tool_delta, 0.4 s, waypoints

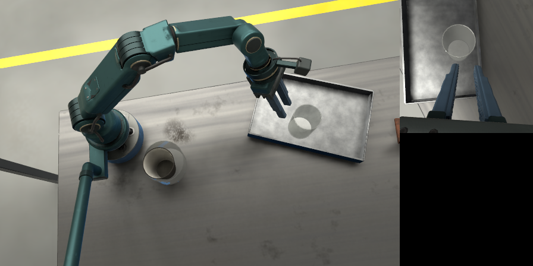R 133 683 265, 40 89 -23, -42 -4 -91, 24. Camera 1678, -9 95 29, 100 10 0

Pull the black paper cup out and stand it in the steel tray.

R401617459468493552496
